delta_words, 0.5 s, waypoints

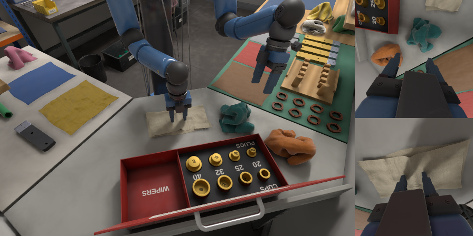R -7 603 503, 0 100 0, -98 0 -18, 42. L 289 445 516, -11 96 -26, -18 24 95, 70. Base. Camera 625, -1 77 64, 100 2 0

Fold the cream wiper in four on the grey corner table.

R left 12 up 23 away 4 cw 9 close 16 L left 55 down 11 away 16 tipaway 1 ccw 1 tipright 3 close 43 B500500500
